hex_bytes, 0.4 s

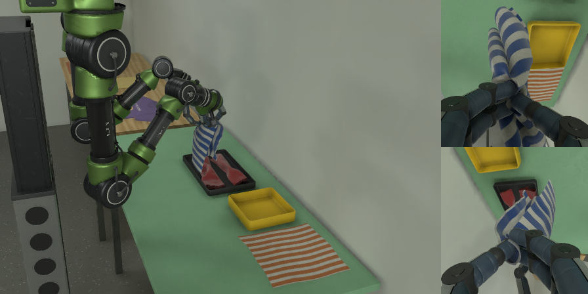R -6 595 1468, 14 78 62, -93 31 -18, 0, tips 0 -5 146, 12 3 148, -12 4 147. L -55 645 1575, 31 92 -25, 92 -21 34, 0, tips 0 4 143, 12 -8 145, -12 -7 146. Base. Camera 1014, 1 43 90, 100 -3 0

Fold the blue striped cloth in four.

800800800800800800FFF800800800800800800800800800800800800800800800C1E80098185F8006C48478006AF848800800800
